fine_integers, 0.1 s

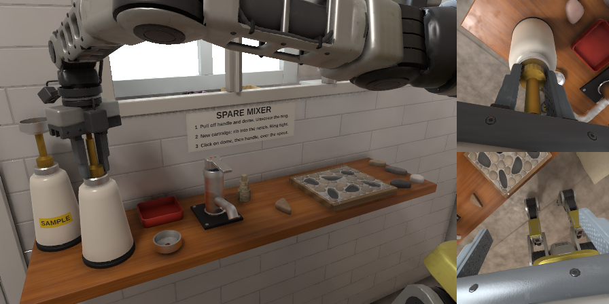R 335 67 377, 0 0 -100, 0 -100 0, 110. L 127 692 190, 0 0 -100, 83 -56 0, 29. Base. Camera -394 411 406, 94 5 -34, 5 -100 -2
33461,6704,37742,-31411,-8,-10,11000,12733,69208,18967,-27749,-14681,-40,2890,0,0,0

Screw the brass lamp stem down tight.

33470,6683,37736,-31409,-8,-6,11000,12777,69131,18969,-24262,-19916,-33,3990,-4,-4,0
